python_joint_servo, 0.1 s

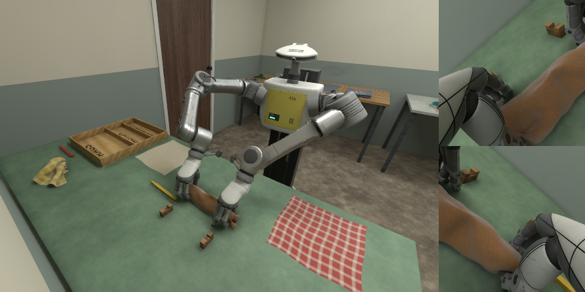R joints 98 40 -110 64 -92 38 -130, 797 -117 837, 0 0 -100, 100 8 0, 24, tips 16 33 132, 24 72 134, 7 74 134, -11 74 131. L joints 101 35 -119 84 65 -36 85, 802 66 838, 0 0 -100, -99 13 0, 64, tips 13 -16 134, 25 -112 135, 7 -81 136, -11 -82 131. Torso joints 605. Base. Camera 1235 318 1410, -72 -49 -50, -58 82 3
right.servo_j([1.707, 0.691, -1.927, 1.123, -1.599, 0.661, -2.275])
right.gripper.move(0.024)
right.move_thumb(0.016, 0.033, 0.132)
right.move_index(0.024, 0.072, 0.134)
right.move_middle(0.007, 0.074, 0.134)
right.move_ring(-0.011, 0.074, 0.131)
left.servo_j([1.764, 0.608, -2.069, 1.460, 1.141, -0.623, 1.480])
left.gripper.move(0.064)
left.move_thumb(0.013, -0.016, 0.134)
left.move_index(0.025, -0.112, 0.135)
left.move_middle(0.007, -0.081, 0.136)
left.move_ring(-0.011, -0.082, 0.131)
torso.move(0.605)
base.move(0.000, 0.000, 0.000)

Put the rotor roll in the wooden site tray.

right.servo_j([1.706, 0.690, -1.927, 1.121, -1.598, 0.661, -2.278])
right.gripper.move(0.000)
right.move_thumb(0.017, 0.050, 0.127)
right.move_index(0.024, 0.060, 0.131)
right.move_middle(0.007, 0.068, 0.133)
right.move_ring(-0.011, 0.069, 0.131)
left.servo_j([1.763, 0.608, -2.069, 1.457, 1.142, -0.622, 1.477])
left.gripper.move(0.061)
left.move_thumb(0.013, -0.018, 0.134)
left.move_ring(-0.011, -0.081, 0.131)
